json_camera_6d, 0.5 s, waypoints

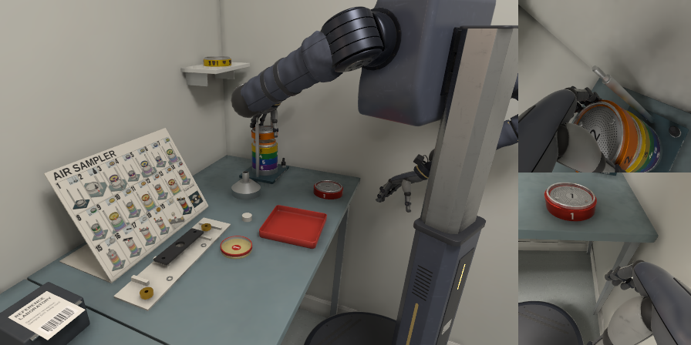R 480 112 1210, -25 96 11, -59 -24 77, 96, tips 15 -12 123, 21 106 124, 4 106 125, -13 107 122, -28 104 102. L 38 -164 1359, 4 93 36, 56 27 -78, 96, tips 14 2 125, 22 -111 120, 4 -115 119, -13 -113 118, -28 -107 101. Camera 572, -1 -92 -40
{"right": {"position": [0.480, 0.112, 1.210], "rotation": [-0.771, -0.127, -0.624, -0.587, -0.239, 0.774], "gripper": 0.096, "thumb": [0.015, -0.012, 0.123], "index": [0.021, 0.106, 0.124], "middle": [0.004, 0.106, 0.125], "ring": [-0.013, 0.107, 0.122], "little": [-0.028, 0.104, 0.102]}, "left": {"position": [0.038, -0.164, 1.359], "rotation": [0.825, -0.232, 0.515, 0.563, 0.275, -0.779], "gripper": 0.096, "thumb": [0.014, 0.002, 0.125], "index": [0.022, -0.111, 0.120], "middle": [0.004, -0.115, 0.119], "ring": [-0.013, -0.113, 0.118], "little": [-0.028, -0.107, 0.101]}}

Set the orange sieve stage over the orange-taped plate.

{"right": {"position": [0.480, 0.112, 1.210], "rotation": [-0.771, -0.126, -0.624, -0.587, -0.240, 0.773], "gripper": 0.096, "thumb": [0.015, -0.012, 0.123], "index": [0.021, 0.106, 0.124], "middle": [0.004, 0.106, 0.125], "ring": [-0.013, 0.107, 0.122], "little": [-0.028, 0.104, 0.102]}, "left": {"position": [0.038, -0.151, 1.364], "rotation": [0.825, -0.232, 0.515, 0.564, 0.279, -0.777], "gripper": 0.085, "thumb": [0.014, -0.028, 0.126], "index": [0.019, -0.096, 0.124], "middle": [0.005, -0.108, 0.120], "ring": [-0.010, -0.104, 0.121], "little": [-0.029, -0.110, 0.099]}}
